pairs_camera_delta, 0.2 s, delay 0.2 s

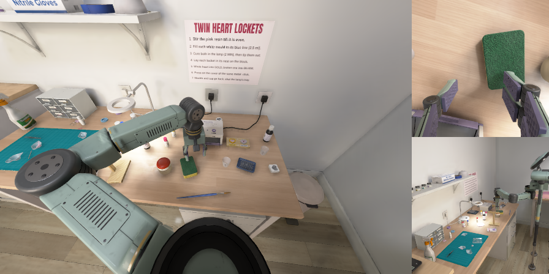R -48 80 642, 0 70 71, -98 13 -12, 68. Base. Head 4 45. Camera 578, 0 -71 -71

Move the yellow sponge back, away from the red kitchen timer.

position x=-35 y=+33 z=-19 rotation rx=-0.6 ry=-5.7 rz=-5.7 grip=+12
